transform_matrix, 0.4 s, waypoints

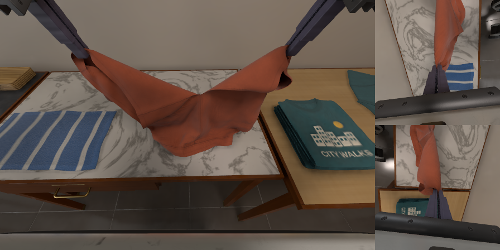R 488 -241 534, 34 1 -94, 94 2 34, 4. L 476 240 533, 34 1 -94, -94 -2 -34, 3. Base. Head 0 52. Camera 145 0 683, 62 0 -79, 0 -100 0
right matrix: -0.026 0.940 0.340 0.488 1.000 0.024 0.011 -0.241 0.002 0.340 -0.940 0.534; gripper: 0.004
left matrix: 0.022 -0.940 0.339 0.476 -1.000 -0.022 0.005 0.240 0.002 -0.339 -0.941 0.533; gripper: 0.003
base: 0.000 0.000 0.000
head: 0.000 0.906

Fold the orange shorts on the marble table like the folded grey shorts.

right matrix: -0.026 0.932 0.362 0.523 1.000 0.024 0.009 -0.240 0.000 0.362 -0.932 0.485; gripper: 0.001
left matrix: 0.022 -0.934 0.358 0.512 -1.000 -0.019 0.012 0.241 -0.004 -0.358 -0.934 0.485; gripper: 0.005
head: 0.000 0.903
